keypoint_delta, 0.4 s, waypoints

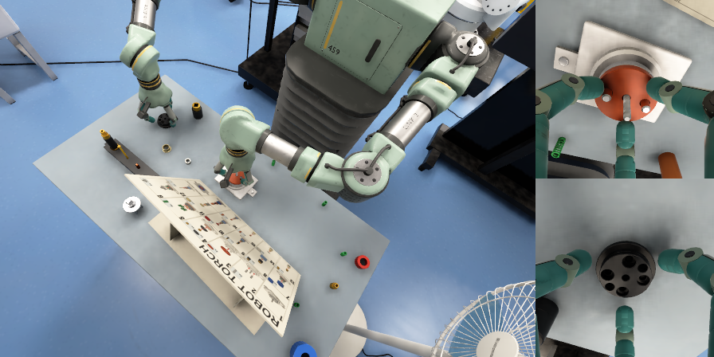R -266 715 544, 1 100 0, -76 1 65, 63, tips 0 -39 146, 34 20 146, -34 20 147. L -10 692 334, 0 100 0, -98 0 -20, 43, tips 0 29 145, 25 -14 146, -26 -14 146. Base. Camera 744, 11 90 42, 99 -12 0

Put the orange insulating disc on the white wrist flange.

R500508500490501509510500492t500507500i494497500m507496500 L513458485512501498491500504t500496501i495502501m506502501 B500500500
